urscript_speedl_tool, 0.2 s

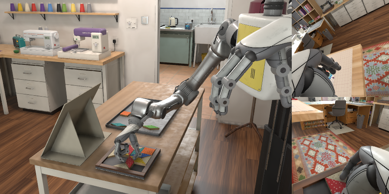R -68 620 951, 21 84 -49, -92 0 -40, 16, tips 16 28 123, 18 72 124, 7 48 73, -11 45 65. L 179 170 441, 0 100 0, 99 0 14, 104, tips 9 10 133, 25 -112 135, 7 -113 135, -11 -113 131. Base. Camera 651, 0 35 94, 100 0 0

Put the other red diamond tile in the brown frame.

speedl(in_tool([0.000, 0.000, 0.000, 0.00, 0.00, 0.00]), a=5) # right
rq_move(207) # right
set_thumb([-0.003, -0.016, -0.001]) # right
set_index([-0.002, 0.016, 0.000]) # right
set_middle([0.000, -0.001, 0.014]) # right
set_ring([0.000, -0.002, 0.012]) # right
speedl(in_tool([0.000, 0.000, 0.000, 0.00, 0.00, 0.00]), a=5) # left
rq_move(0) # left
set_thumb([0.000, 0.000, 0.000]) # left
set_index([0.000, 0.000, 0.000]) # left
set_middle([0.000, 0.000, 0.000]) # left
set_ring([0.000, 0.000, 0.000]) # left
set_base([0.000, 0.000, 0.00])
